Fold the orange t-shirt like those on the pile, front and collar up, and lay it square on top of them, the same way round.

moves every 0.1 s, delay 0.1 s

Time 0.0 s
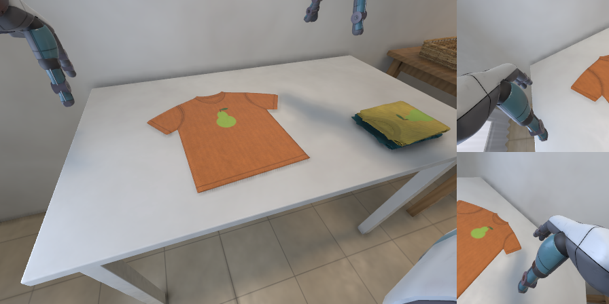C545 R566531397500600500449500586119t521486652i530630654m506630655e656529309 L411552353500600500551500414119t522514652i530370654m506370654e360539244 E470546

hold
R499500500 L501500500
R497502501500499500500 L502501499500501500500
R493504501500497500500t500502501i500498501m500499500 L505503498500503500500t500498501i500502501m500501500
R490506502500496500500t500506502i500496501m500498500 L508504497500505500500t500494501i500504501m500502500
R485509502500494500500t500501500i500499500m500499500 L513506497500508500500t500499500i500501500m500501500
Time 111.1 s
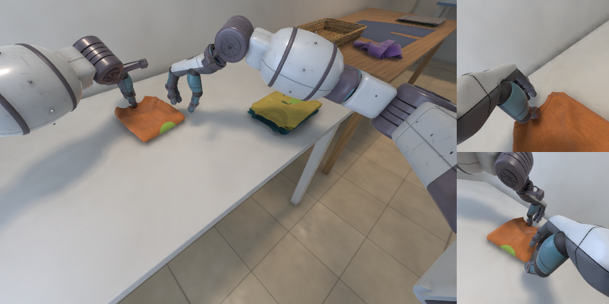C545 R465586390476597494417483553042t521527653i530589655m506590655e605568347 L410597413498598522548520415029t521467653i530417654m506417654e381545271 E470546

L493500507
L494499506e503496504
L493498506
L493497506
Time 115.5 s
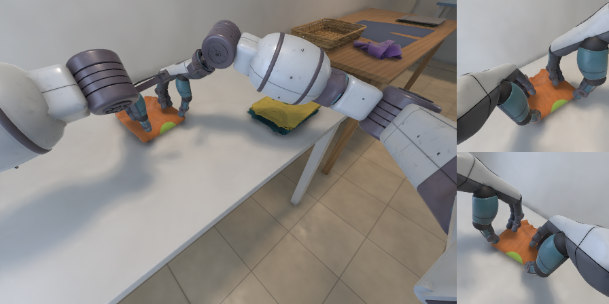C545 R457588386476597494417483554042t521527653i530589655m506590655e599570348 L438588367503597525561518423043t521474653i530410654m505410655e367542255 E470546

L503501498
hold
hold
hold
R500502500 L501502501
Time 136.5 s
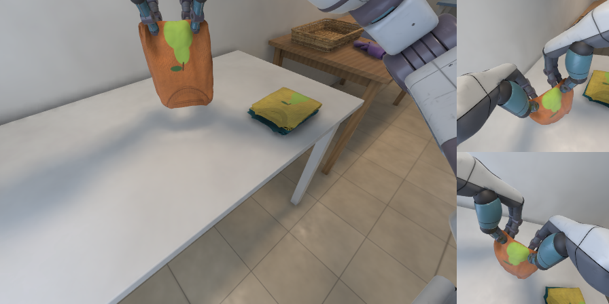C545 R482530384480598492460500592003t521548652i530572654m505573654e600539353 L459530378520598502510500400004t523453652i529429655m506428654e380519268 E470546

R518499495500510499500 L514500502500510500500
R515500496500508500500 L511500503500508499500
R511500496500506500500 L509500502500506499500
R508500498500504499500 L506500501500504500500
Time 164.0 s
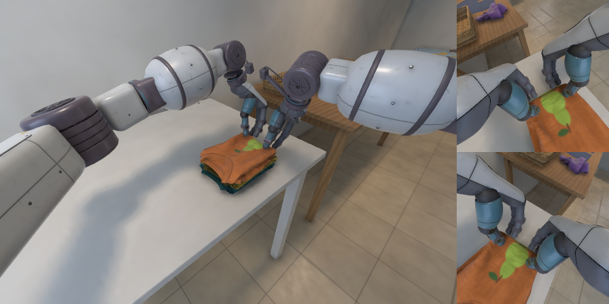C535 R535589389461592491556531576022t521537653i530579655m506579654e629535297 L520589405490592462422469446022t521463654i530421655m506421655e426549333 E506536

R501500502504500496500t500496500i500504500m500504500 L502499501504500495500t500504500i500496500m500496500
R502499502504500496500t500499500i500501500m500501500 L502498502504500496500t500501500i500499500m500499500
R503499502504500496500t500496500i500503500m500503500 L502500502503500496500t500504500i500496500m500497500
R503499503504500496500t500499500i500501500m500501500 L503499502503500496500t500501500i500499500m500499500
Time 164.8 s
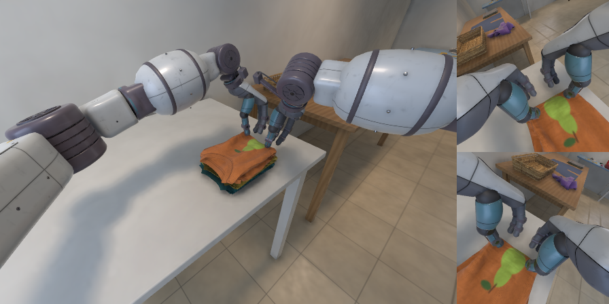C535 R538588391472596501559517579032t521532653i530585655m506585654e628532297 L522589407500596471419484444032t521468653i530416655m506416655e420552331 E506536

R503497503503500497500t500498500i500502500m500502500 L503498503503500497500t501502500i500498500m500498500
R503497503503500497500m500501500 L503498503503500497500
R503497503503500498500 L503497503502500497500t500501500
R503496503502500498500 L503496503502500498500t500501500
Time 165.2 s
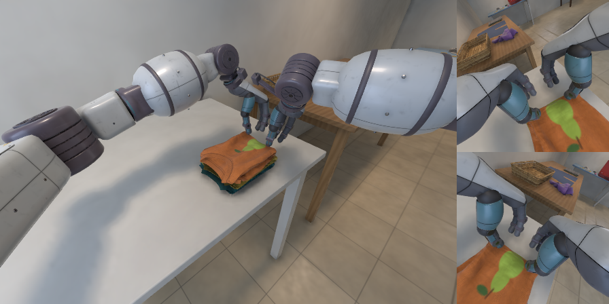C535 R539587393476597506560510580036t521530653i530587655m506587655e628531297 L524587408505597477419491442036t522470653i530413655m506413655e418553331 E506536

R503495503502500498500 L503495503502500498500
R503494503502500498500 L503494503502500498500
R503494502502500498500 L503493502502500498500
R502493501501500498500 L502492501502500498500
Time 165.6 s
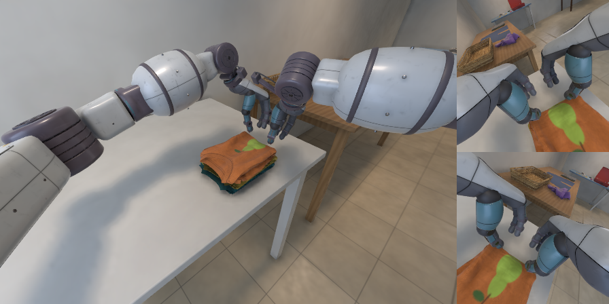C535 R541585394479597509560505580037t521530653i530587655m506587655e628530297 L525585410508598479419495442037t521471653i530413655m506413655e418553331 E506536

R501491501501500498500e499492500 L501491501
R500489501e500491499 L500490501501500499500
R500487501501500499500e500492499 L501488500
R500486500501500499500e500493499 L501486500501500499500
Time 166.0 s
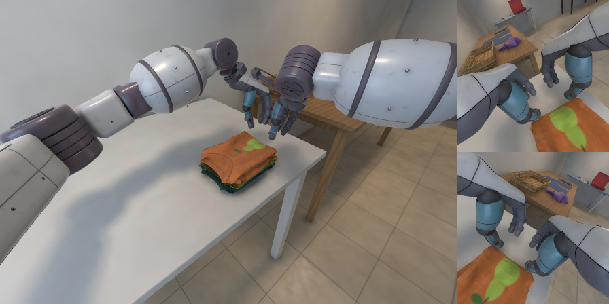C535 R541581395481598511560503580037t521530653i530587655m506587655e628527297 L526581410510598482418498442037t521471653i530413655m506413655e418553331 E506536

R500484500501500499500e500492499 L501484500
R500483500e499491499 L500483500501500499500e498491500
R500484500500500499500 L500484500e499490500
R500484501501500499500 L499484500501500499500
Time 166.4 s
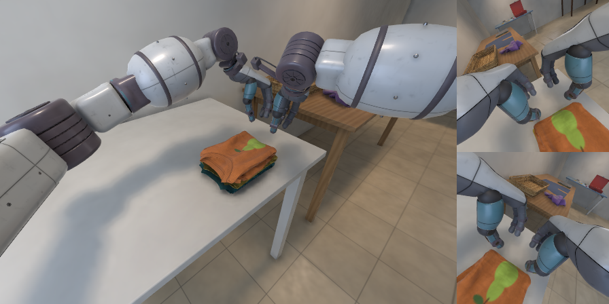C535 R541575395482598512560501580037t521530653i530587655m506587655e627524297 L526575410511598483418499442037t521471653i530413655m506413655e418549331 E506536

R500490500 L500490499
R500494500 L500494500
hold
hold
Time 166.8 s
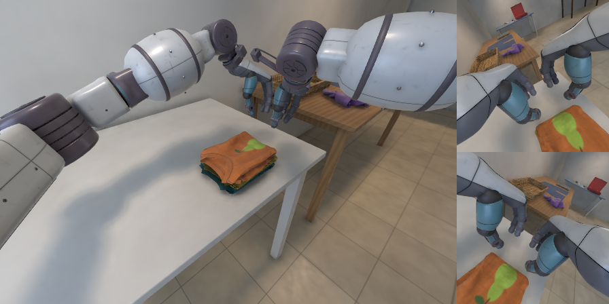C535 R541570395483598513560500580037t521530653i530587655m506587655e627522297 L526571410512598484418500442037t521471653i530413655m506413655e418547331 E506536

R500500500 L500500500
hold
Rt500498500i500501500m500501500 Lt500501500i500499500m500499500
R501499500 L499498500
R501498500m500501500 L497496499500499500500
R501496499500499499500i500501500m500502500 L494493498t500502500i500499500m500498500
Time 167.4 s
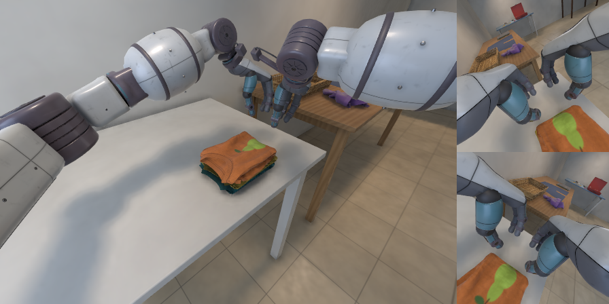C535 R542570395483598513560500580039t521528653i530588655m506588655e627522297 L526570410512598483418500442039t521471653i530412655m506412655e418547331 E506536

R501495498t501499500i500501500 L490490497501498501500t500501500m500499500
R502492497499498499500t501497500i500503500m500503500 L486485496502496501500t500503500i500497500m500497500
R503491496499498499500t500498500i500501500m500501500 L484482495502495502500t500501500i500499500m500499500
R503488495499497498500t500496500i500504500m500504500 L481478493502495502500t500504500i500496500m500496500
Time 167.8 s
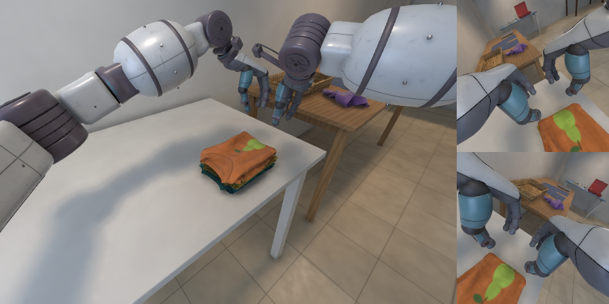C535 R542568394484598512559500581042t521527653i530589655m506590655e628521296 L522566409512598485420500439042t521473653i530411655m506411655e414545330 E506536

R504487494499497498500t500499500i500501500m500501500 L477476491502495502500t500501500i500499500m500499500e477484493
R505485493498496498500t500496500i500504500m500504500 L472476490502494502500t500504500i500496500m500497500
R506485492498496498500t500499500i500501500m500501500 L469477489503493503500t500501500i500499500m500500499
R507485491498496497500t500496500i500504500m500504500e506489492 L467483488502492503500t500504500i500497500m500496500
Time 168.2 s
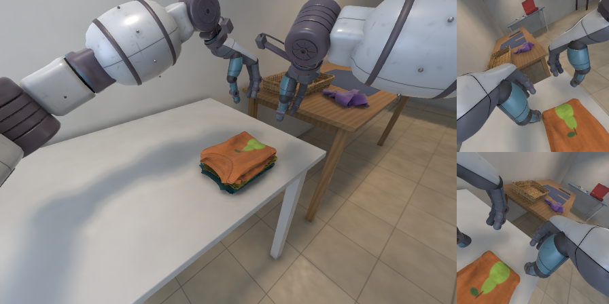C535 R544562392486599509555500584048t521524653i530592655m506593655e629519294 L513556406510599489426500433047t521476653i530408655m505408655e404540327 E506536

R507486491499496497500t500499500i500501500m500501500 L466487488502493502500t500501500i500500499m500499500
R507486491498496498500t500496500i500504500m500504500 L465490488501493502500t500504500i500497500m500496500
R507489490498496498500t500499500i500501500m500501500 L465492488500493502500t500501500i500499500m500499500
R508489491499496498500t500496500i500504500m500503500 L465492488500493501500t500504500i500496500m500496500
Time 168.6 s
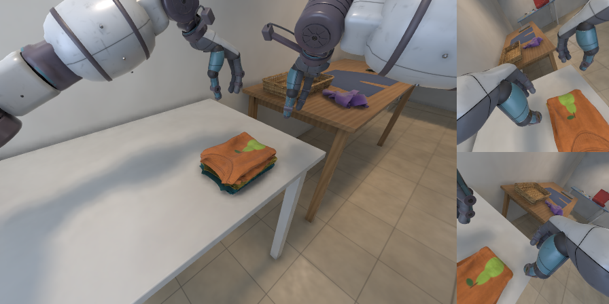C535 R547557388490599506549500587055t521520653i530596655m506597655e632516291 L497551401507600494434500425054t521479653i530405655m505404654e391537322 E506536

R508490490499495498500t500499500i500501500m500501500 L464493487500494501500t501501500i500499500m500499500e471495483
R508490489499495498500t500496500i500504500m500504500 L463493486500494502500t501504500i500496500m500496500e470494481
R508490488499495498500t500499500i500501500m500501500e509496488 L462493485500493502500t500501500i500499500m500499500e472494480
R509491488499495498500t500496500i500504500m500503500e510495488 L462493486500493502500t500504500i500496500m500496500
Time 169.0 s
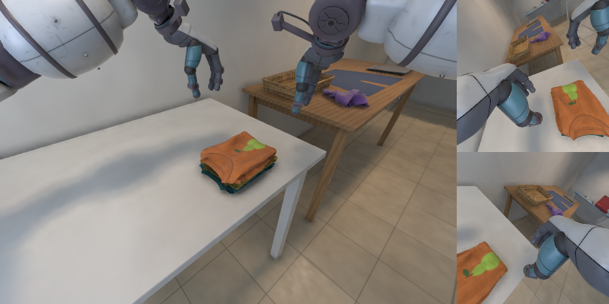C535 R550552383492600505544499590060t521518653i530598655m505599655e635514287 L483547396506600495441500419059t521481653i530403655m505402654e379535314 E506536

R509491487499494498500t501498500i500501500m500501500e511496487 L462494486500493501500t500501500i500499500m500499500
R510492487499495499500t501495500i500504500m500504500e511498487 L461496485500493501500t500504500i500496500m500496500
R510492488499495499500t500499500i500501500m500501500e511499487 L460496485500493502500t500502500i500499500m500499500
R510492487499495498500t500496500i500504500m500504500e510497487 L460496484500494502500t500505500i500496500m500496500
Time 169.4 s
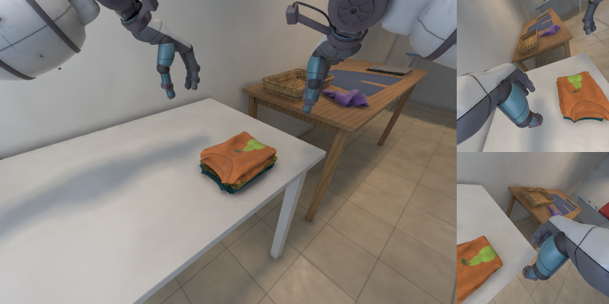C535 R555548378494600503536499593068t522514653i530602655m505602655e640513282 L465545389505600497451500413066t521485653i530399655m505398654e367534304 E506536

R510492486499495498500t500499500i500501500m500501500 L460496484501494501500t500501500i500499500m500499500
R510492486499495499500t500496500i500504500m500504500 L459496484501493501500t500504500i500496500m500496500
R510494485499494499500t500499500i500501500m500501500 L458497483500493502500t500501500i500498500m501499500
R511494486499494498500t500496500i499504500m500504500 L458498483500493502500t500505500i500495500m501496500
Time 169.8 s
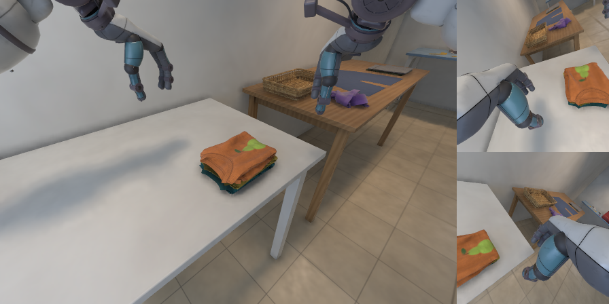C535 R559545372496600502529499596074t521511653i530605655m505605655e644512277 L448543382503600499460500409073t521488653i530396655m505395654e356534293 E506536

R511495486499495498500t500498500i499501500m500501500 L458498484500493501500t500502500i500499500m500499500e477499469
R510496486499496499500t500495500i500504500m500504500 L460498485500494501500t500504500i500496500m500496500e479499470
R510497487499496499500t500498500i500501500m500501500 L464499485500495501500t500502500i500499500m500498500e482499472
R508498489500496499500t500496500i500504500m500504500 L470499487500495501500t500505500i500495500m500495500
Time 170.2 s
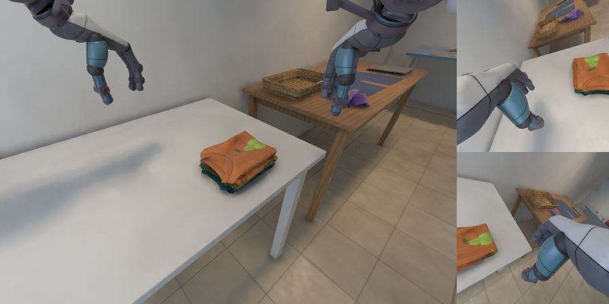C535 R564543366498600501522500598080t521507653i530608655m505608655e649513271 L431542375502600500468500405080t521492653i530392655m506392654e346534280 E506536

R507498491500497499500t500498500i500502500m501502500 L474499489500496501500t500502500i500498500m500498500
R506499492499498499500t500495500i500505500m501505500 L479500492500497501500t500504500i499496500m500496500
R505499494499498499500t500493500i500507500m500507500 L483500494500497501500t500507500i499494500m500494500
R503500496t500490500i500509500m500510500 L488501496t500510500i500491500m500490500
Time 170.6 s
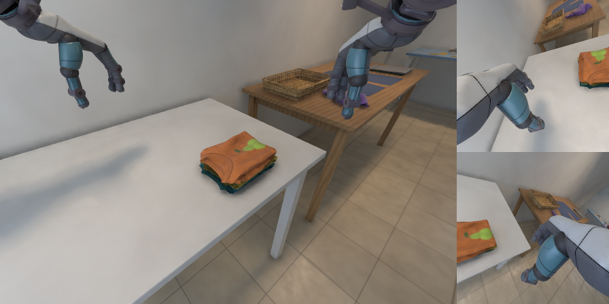C535 R567542362500600500517500598089t521503653i530613655m506613655e652513266 L421542370501600500474501404088t521496654i530388655m506388654e341535271 E506536

R502500498t500490500i500510500m500510500 L493500497t500511500i500490500m500489500
R501500499t500490499m500510500 Lt500510499m500489500
Rt500492499i500507499m500509500 Lt501508498i500491499m500491500
Ri500505499
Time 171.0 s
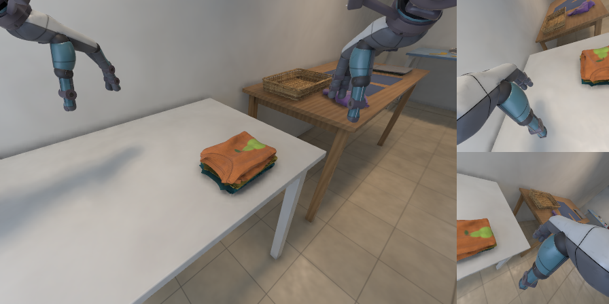C535 R567542361500600500517500599112t521491653i530624655m506624655e653514265 L418542369501600500475500403112t521509653i530377655m506375655e339535268 E506536

hold
hold
hold
hold
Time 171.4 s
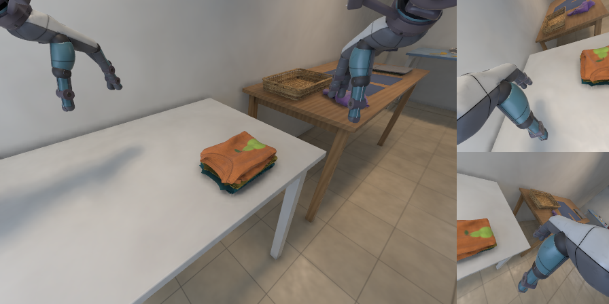C535 R567542361500600500517500599119t521487652i530628654m506630655e652514265 L418542369501600500475500403119t522513652i530370653m506370655e339535268 E506536

hold
hold
hold
hold
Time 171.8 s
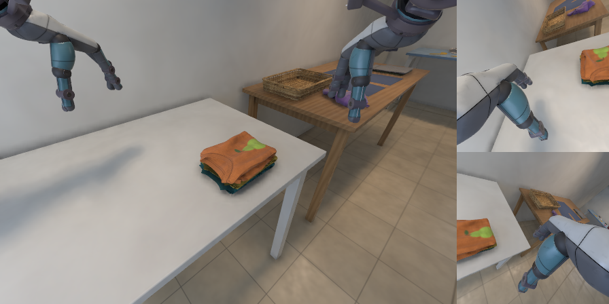C535 R567542361500600500517500599119t521487652i530628654m506630655e652514265 L418542369501600500475500403119t522513652i530370653m506370655e339535268 E506536

hold
hold
hold
hold
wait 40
done
